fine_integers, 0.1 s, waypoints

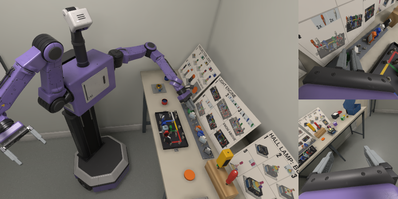R 245 -473 326, 87 2 -50, -4 -99 -11, 94. L 623 373 72, 77 -12 -63, -16 -99 0, 16. Base. Camera 817 -581 1000, -36 63 -69, 85 53 5
24465,-47339,32577,-26524,1362,-15323,9400,62278,37350,7208,27646,-2172,13214,1611,0,0,0

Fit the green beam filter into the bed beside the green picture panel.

24469,-47371,32551,-26520,1367,-15322,9400,62301,37362,6792,27561,-2353,13209,1611,-11,-1,-1
